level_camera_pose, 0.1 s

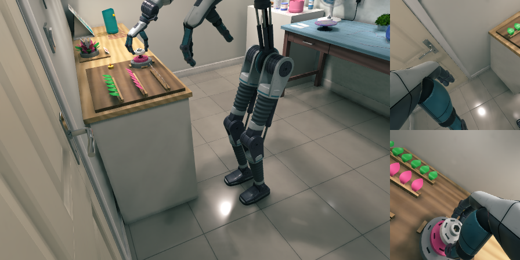R -390 486 1657, -1 100 0, -91 -1 -41, 62, tips 20 14 153, 34 98 155, 9 96 154. L 26 251 822, 27 96 12, 87 -30 39, 119, tips 22 14 152, 30 -130 154, 6 -130 154. Base. Camera 1398, -4 56 83, 100 7 0
R403622664499600500409499459062t500500500i500500500m500500500 L507563456527596512587470539119t500500500i500500500m500500500 B500500500

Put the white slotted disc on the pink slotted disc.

R403624664499600500409499459047t502518498i499491499m500492498
